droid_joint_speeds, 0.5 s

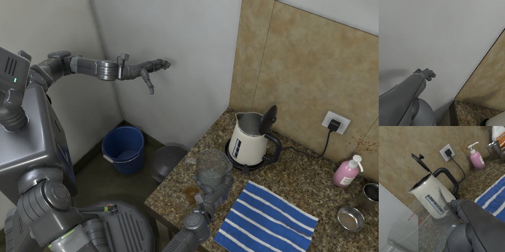R joints 28 60 -46 100 122 -13 17, 505 -191 130, 14 94 -30, 99 -16 -4, 96, tips 14 -12 122, 21 112 120, 4 104 126, -12 104 123, -28 102 104. L joints 31 58 -33 136 17 -73 127, 480 217 246, 63 -57 -53, -67 -74 0, 96, tips 15 36 106, 21 -129 107, 4 -130 108, -13 -131 104, -30 -124 85. Torso joints 334. Camera 227 -681 1139, 23 57 -79, 92 -39 -1

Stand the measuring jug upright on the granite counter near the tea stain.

[-0.39, -0.23, 0.40, -0.19, 0.10, -0.16, -0.48, 0.05, 0.000, 0.000, 0.000, 0.000, 0.000, 0.000, 0.000, 0.000, 0.000, 0.000, 0.000, 0.000, 0.000, 0.000, 0.000, 0.00, 0.00, 0.00, 0.00, 0.00, 0.00, 0.00, 0.00, 0.000, 0.000, 0.000, 0.000, 0.000, 0.000, 0.000, 0.000, 0.000, 0.000, 0.000, 0.000, 0.000, 0.000, 0.000, 0.000]
